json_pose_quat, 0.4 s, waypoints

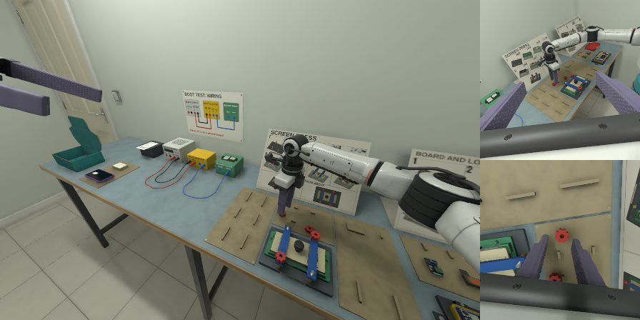R 587 -242 50, 0 0 -100, 64 -77 0, 43. L 463 217 471, 12 -92 -38, -99 -14 3, 128. Base. Camera 160 -12 505, 87 -12 -48, -13 -99 0
{"right": {"position": [0.587, -0.242, 0.050], "rotation": [0.001, -0.940, -0.340, 0.001], "gripper": 0.043}, "left": {"position": [0.463, 0.217, 0.471], "rotation": [0.374, 0.634, -0.539, 0.409], "gripper": 0.128}, "base": [0.000, 0.000, 0.000]}

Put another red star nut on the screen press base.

{"right": {"position": [0.588, -0.245, 0.045], "rotation": [0.001, -0.933, -0.361, 0.001]}}
